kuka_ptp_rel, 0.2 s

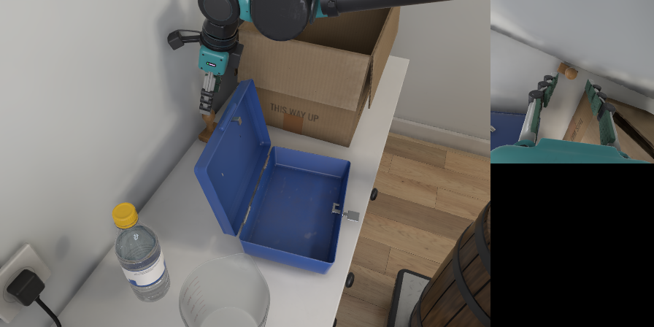R joints -97 42 104 -10 76 -4, 151 805 925, 13 26 -96, 97 18 18, 58. Camera -450 448 1436, 63 29 -72, 41 -91 -1

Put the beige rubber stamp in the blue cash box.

PTP_REL {A1 0.03, A2 0.34, A3 0.57, A4 0.01, A5 0.00, A6 -0.03}
